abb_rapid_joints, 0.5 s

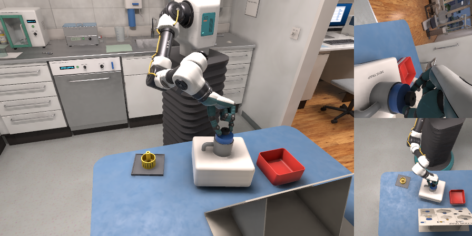R joints 32 32 93 66 -88 -84, 573 -330 192, 53 -6 -85, 11 99 0, 18, tips 15 25 125, 15 71 125, 6 45 63, -10 43 56, -22 42 51. Torso joints 452. Base. Camera 969 -798 623, -69 47 -55, 55 83 2
MoveAbsJ [32.4,32.4,92.5,65.6,-88.3,-83.6], vmax, fine, tool0;
g_MoveTo 18.1;
Set_thumb [15.0,24.8,124.6];
Set_index [15.0,71.0,125.2];
Set_middle [6.4,44.7,62.6];
Set_ring [-9.8,42.6,56.1];
Set_little [-22.0,41.7,50.9];
Set_torso [452.0];
Set_base [0.0,0.0,0.0];

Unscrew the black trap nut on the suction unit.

MoveAbsJ [32.5,14.1,98.0,13.1,-89.2,-25.8], vmax, fine, tool0;
g_MoveTo 20.6;
Set_thumb [15.0,22.0,124.6];
Set_index [15.0,71.4,125.2];
Set_middle [6.4,43.4,72.7];
Set_ring [-9.7,40.3,62.4];
Set_little [-20.7,38.2,57.1];
Set_base [-0.1,0.0,0.0];
